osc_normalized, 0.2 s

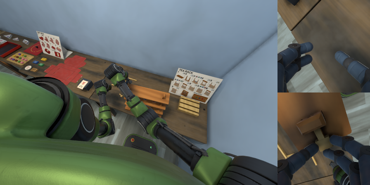R 467 277 1092, -2 1 -100, -96 27 2, 11, tips 0 -17 145, 12 18 146, -12 5 146. L 463 537 892, 6 54 -84, 66 -65 -38, 36, tips 0 27 145, 12 -26 146, -12 -26 146. Base. Camera 97 26 1720, 48 17 -86, 33 -94 0

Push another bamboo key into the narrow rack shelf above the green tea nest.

[0.000, 0.000, 0.000, 0.000, 0.000, 0.000, 0.85, 0.000, -0.034, 0.012, 0.000, 0.048, 0.017, 0.000, 0.008, 0.001, 0.000, 0.000, 0.000, 0.000, 0.000, 0.000, 0.44, 0.000, 0.000, 0.000, 0.000, 0.000, 0.000, 0.000, 0.000, 0.000, 0.000, 0.000, 0.000]
